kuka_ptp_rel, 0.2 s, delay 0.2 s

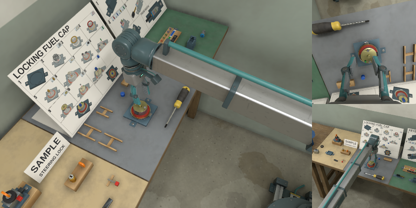R joints 30 93 217 212 2 -105 6, 786 -410 85, -16 13 -98, 58 81 1, 45. Torso joints 589. Base. Camera 748 157 828, -2 -58 -81, -100 2 1

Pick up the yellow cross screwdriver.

PTP_REL {A1 3.65, A2 -0.54, A3 -12.4, A4 -12.3, A5 9.48, A6 2.66, A7 20.18}
GRIP(45.7)
